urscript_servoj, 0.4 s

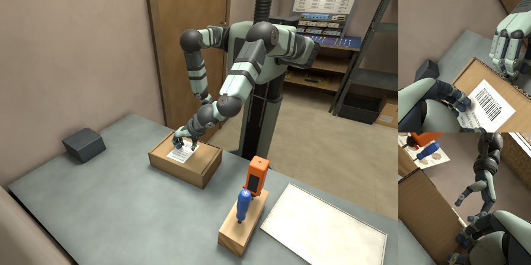R joints 104 -17 13 115 -20 89 -30, 475 18 849, 62 24 -75, 69 29 67, 17, tips 13 25 105, 17 54 105, 3 56 106, -10 53 102. L joints 114 -7 -13 71 -55 -19 -41, 564 68 897, -3 -2 -100, -27 96 -1, 36, tips 13 -15 105, 18 -63 105, 4 -64 105, -11 -64 102. Torso joints 725. Base. Camera 922 507 1391, -55 -57 -61, -71 70 -2
servoj([1.8204, -0.2963, 0.2344, 2.0001, -0.3497, 1.5611, -0.5253]) # right
rq_move(201) # right
set_thumb([0.013, 0.025, 0.105]) # right
set_index([0.017, 0.054, 0.105]) # right
set_middle([0.003, 0.056, 0.106]) # right
set_ring([-0.010, 0.053, 0.102]) # right
servoj([1.9943, -0.1146, -0.2236, 1.2405, -0.9547, -0.3304, -0.7207]) # left
rq_move(141) # left
set_thumb([0.013, -0.015, 0.105]) # left
set_index([0.018, -0.063, 0.105]) # left
set_middle([0.004, -0.064, 0.105]) # left
set_ring([-0.011, -0.064, 0.102]) # left
set_torso([0.725])
set_base([0.000, 0.000, 0.0000])

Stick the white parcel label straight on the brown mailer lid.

servoj([1.8205, -0.2977, 0.2337, 2.0016, -0.3499, 1.5627, -0.5243]) # right
rq_move(204) # right
set_middle([0.003, 0.055, 0.106]) # right
set_ring([-0.010, 0.054, 0.103]) # right
servoj([1.8579, -0.0110, -0.1810, 0.9610, -0.9631, -0.4734, -0.6657]) # left
set_index([0.017, -0.063, 0.105]) # left
set_middle([0.003, -0.063, 0.105]) # left
